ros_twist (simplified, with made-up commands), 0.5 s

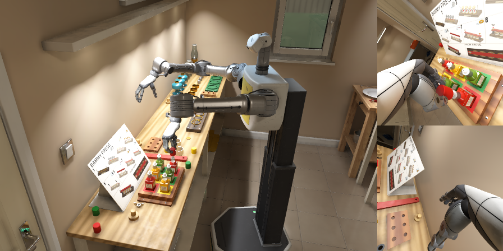R 681 -335 1162, 0 0 -100, 88 48 0, 104, tips 9 -10 133, 25 112 135, 6 113 135, -11 113 131. L 528 82 1032, -21 15 -97, -61 -79 1, 23, tips 15 -30 134, 26 -70 135, 7 -69 135, -11 -47 60. Base. Camera 506 1441 1915, -4 -88 -48, -100 5 0

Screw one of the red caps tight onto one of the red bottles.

right_twist: {linear: {x: 0.000, y: 0.000, z: 0.000}, angular: {x: 0.00, y: 0.00, z: 0.00}}
right_gripper: {position: 0.104}
right_thumb: {thumb_x: 0.000, thumb_y: 0.000, thumb_z: 0.000}
right_index: {index_x: 0.000, index_y: 0.000, index_z: 0.000}
right_middle: {middle_x: 0.000, middle_y: 0.000, middle_z: 0.000}
right_ring: {ring_x: 0.000, ring_y: 0.000, ring_z: 0.000}
left_twist: {linear: {x: 0.000, y: 0.000, z: -0.014}, angular: {x: 0.00, y: 0.00, z: 0.00}}
left_gripper: {position: 0.009}
left_thumb: {thumb_x: 0.000, thumb_y: 0.000, thumb_z: 0.000}
left_index: {index_x: 0.000, index_y: 0.000, index_z: 0.000}
left_middle: {middle_x: 0.000, middle_y: 0.000, middle_z: 0.000}
left_ring: {ring_x: 0.000, ring_y: 0.000, ring_z: 0.000}
cmd_vel: {linear: {x: 0.000, y: 0.000}, angular: {z: 0.000}}
